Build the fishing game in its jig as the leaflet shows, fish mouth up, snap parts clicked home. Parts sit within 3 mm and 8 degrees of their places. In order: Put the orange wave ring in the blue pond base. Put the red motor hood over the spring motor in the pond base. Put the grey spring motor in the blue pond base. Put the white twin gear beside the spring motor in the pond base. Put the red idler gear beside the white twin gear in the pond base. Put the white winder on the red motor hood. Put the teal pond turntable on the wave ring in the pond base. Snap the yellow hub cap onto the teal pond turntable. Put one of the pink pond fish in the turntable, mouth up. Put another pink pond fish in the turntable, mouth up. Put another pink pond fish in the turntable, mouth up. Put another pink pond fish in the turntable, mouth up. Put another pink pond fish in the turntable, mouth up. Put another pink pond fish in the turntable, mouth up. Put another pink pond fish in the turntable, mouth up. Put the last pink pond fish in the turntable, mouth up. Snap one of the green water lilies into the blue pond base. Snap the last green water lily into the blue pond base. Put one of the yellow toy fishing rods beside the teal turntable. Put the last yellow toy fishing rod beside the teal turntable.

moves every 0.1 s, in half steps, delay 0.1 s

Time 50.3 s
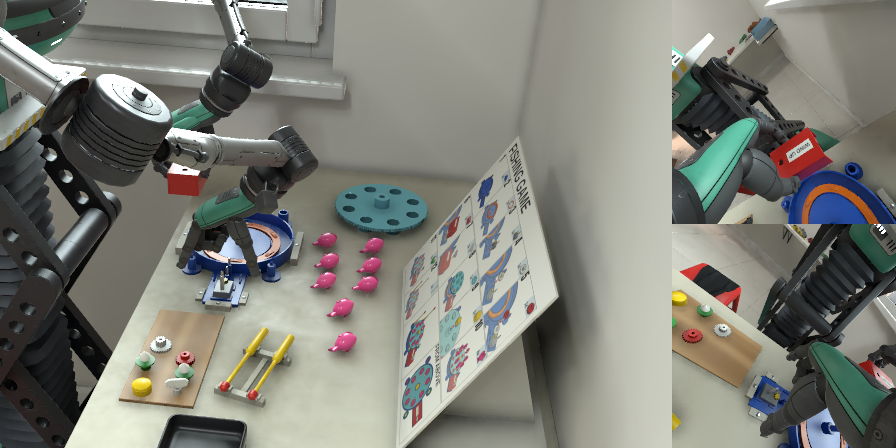C530 R465676512499600500401499510065t515492624i515603625m506543575r490540566l479539560e446595455 L445658557499600498599501490047t515484624i524422626m506422626r490457556l478458551e445589627

R460488427t500512500i500490500
R450498406501500499500t500512500i500494499
R447508400t500513500i500492499
R447518406t500513500i500489500
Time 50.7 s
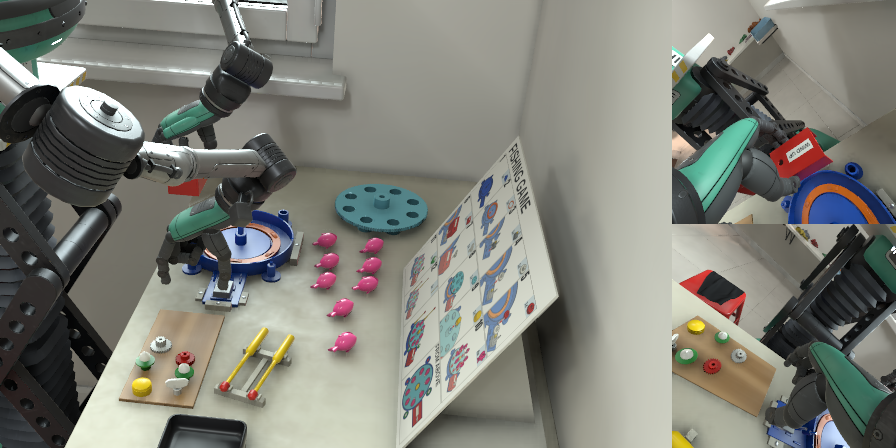C530 R457674497501600501401501510043t515508624i515590626m506543575r490540566l479539560e441592438 L445658557499600498599501490047t515484624i524422626m506422626r490457556l478458551e445589627

R454526418500500500500t500511500i500488500
R468524444t500508500i500488500
R483520469t500501500i500497500m500500499l500500499
R493512487t500506499i500493499m501500497r500500498l500500498
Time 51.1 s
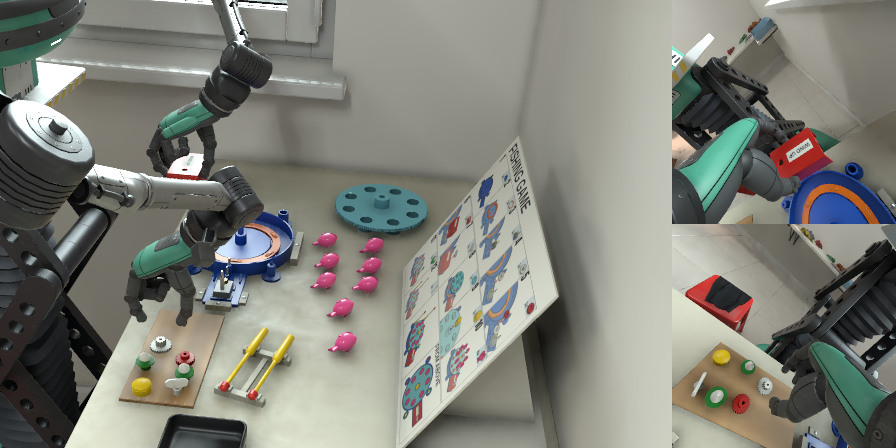C530 R449679482501600501401501511023t515521624i515575626m506543575r490540566l479539560e432591424 L445658557499600498599501490047t515484624i524422626m506422626r490457556l478458551e445589627

R499506496t500501500i500497500m500501500r499500500l500499500 Lt501478496i499512498m500511497
Rt500501500i500496500r500500501
Rt500505499i500493499m500500499r500500499l500500499
Rt500499500i499500500m500500501r500500501l501500500
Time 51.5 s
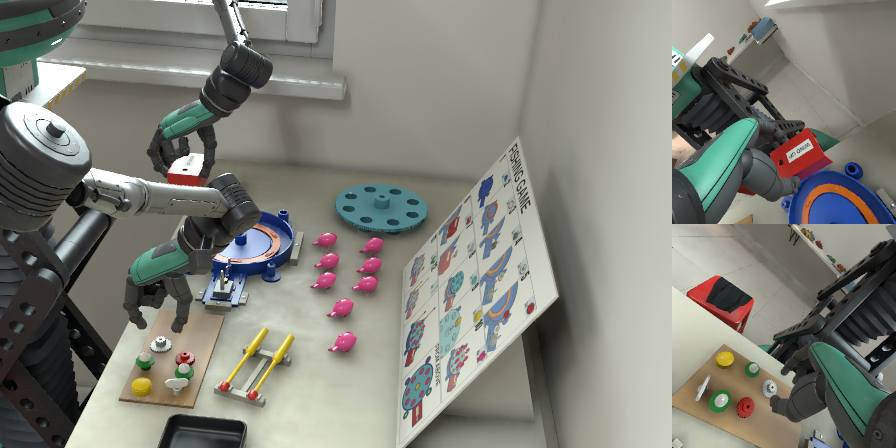C530 R448680481501600501401501510020t515523624i515571625m506544574r490540566l479539559e431591424 L445658557499600498599501490047t515484624i524423625m506423625r490457556l478458551e445589627

Rt500499500m500500501
R500502500499500499500t500500501i500499501r500500501l500500501
R500512500t500504500i500495500
R499522501t500505500i500494500
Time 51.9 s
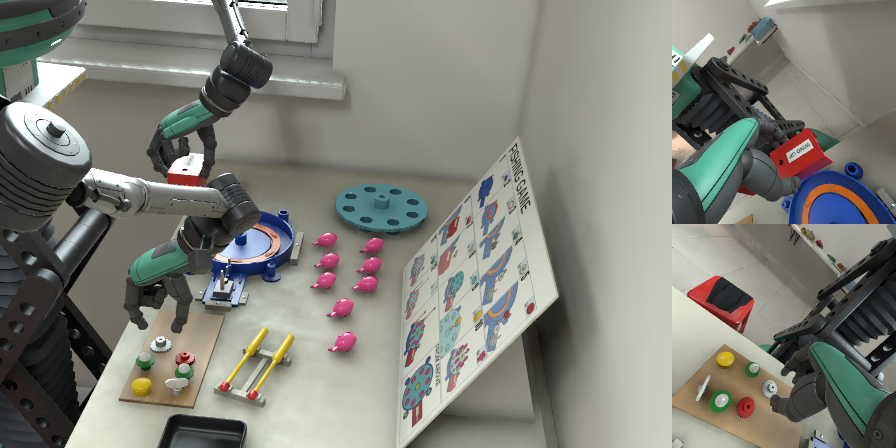C530 R448680481501600500401501511019t515523624i515571626m506543574r490540566l479539559e432591424 L445658557499600498599501490047t515484624i524423625m506423625r490457556l478458551e445589627

R500528500t500505500i500494500
R500528500t500504500i500494500
R500518500t500504500i501494500
Rt500504500i501494500
